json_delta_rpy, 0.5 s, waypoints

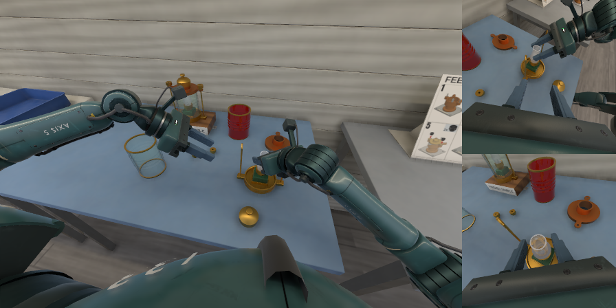R 492 -1 119, 63 45 -63, 60 -80 3, 48. L 415 148 191, 25 -72 -65, -94 -33 1, 47. Base. Head 13 44. Camera 109 18 489, 70 16 -70, 22 -98 0

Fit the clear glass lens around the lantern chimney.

{"right": {"position": {"x": -11.6, "y": -9.0, "z": 31.0}, "rotation": {"roll": 0.0, "pitch": 0.0, "yaw": 0.2}}, "left": {"position": {"x": 3.8, "y": 38.8, "z": 1.3}, "rotation": {"roll": 0.0, "pitch": 0.5, "yaw": 6.1}, "grip": 0.78}, "base": {"forward": 0.1, "left": -0.1, "turn_left": 0.0}}
